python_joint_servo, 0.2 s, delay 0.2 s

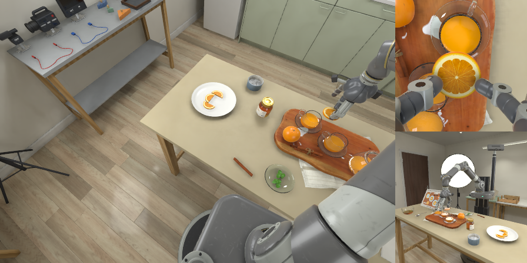R joints 24 46 23 75 -40 73 -11, 711 -114 180, 1 -1 -100, 99 -13 1, 41, tips 0 -36 176, 30 95 176, 0 28 178, -30 95 176. Torso joints 895. Base. Head 28 60. Camera -1 188 828, 45 24 -86, 47 -88 0
arm.servo_j([0.423, 0.800, 0.409, 1.317, -0.690, 1.276, -0.195])
arm.gripper.move(0.041)
arm.move_thumb(0.000, -0.036, 0.176)
arm.move_index(0.030, 0.095, 0.176)
arm.move_middle(0.000, 0.028, 0.178)
arm.move_ring(-0.030, 0.095, 0.176)
torso.move(0.895)
base.move(0.000, 0.000, 0.000)
head.move(0.486, 1.041)

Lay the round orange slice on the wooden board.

arm.servo_j([0.530, 0.943, 0.389, 1.131, -0.725, 1.319, -0.375])
arm.gripper.move(0.026)
arm.move_thumb(0.000, -0.029, 0.175)
arm.move_index(0.030, 0.095, 0.177)
arm.move_middle(0.000, 0.018, 0.175)
head.move(0.483, 1.040)
